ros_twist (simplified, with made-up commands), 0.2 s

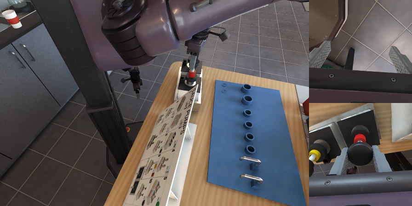R 311 -11 1034, 0 0 -100, -60 -80 0, 42. L 60 331 543, 0 0 -100, 0 100 0, 110. Base. Camera 58 -538 1478, 9 62 -78, 98 -19 -3

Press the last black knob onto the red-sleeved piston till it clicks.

right_twist: {linear: {x: 0.000, y: 0.002, z: -0.025}, angular: {x: 0.00, y: 0.00, z: 0.00}}
right_gripper: {position: 0.033}
left_twist: {linear: {x: 0.000, y: 0.000, z: 0.000}, angular: {x: 0.00, y: 0.00, z: 0.00}}
left_gripper: {position: 0.110}
cmd_vel: {linear: {x: 0.000, y: 0.000}, angular: {z: 0.00}}
